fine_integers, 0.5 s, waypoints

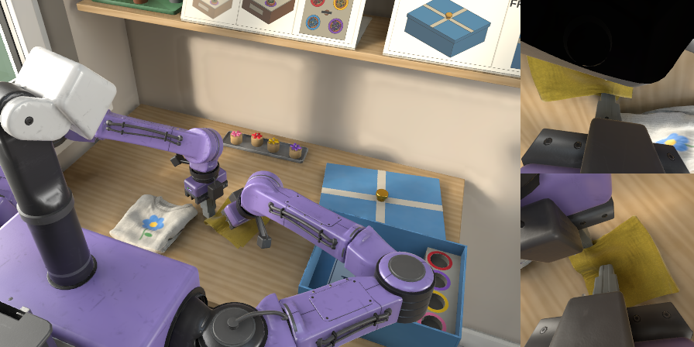R 475 -53 20, 28 47 -84, 86 -51 0, 0. L 484 19 14, -1 -2 -100, -92 39 0, 0. Base. Camera -247 -410 841, 71 28 -64, 38 -93 1
47527,-5321,2005,-24043,-13725,-7161,0,48368,1915,1353,17267,-26090,154,0,0,0,0

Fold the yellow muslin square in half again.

47637,-5282,2739,-24083,-13675,-7162,41,48379,1911,1120,17259,-26082,129,7,0,0,3
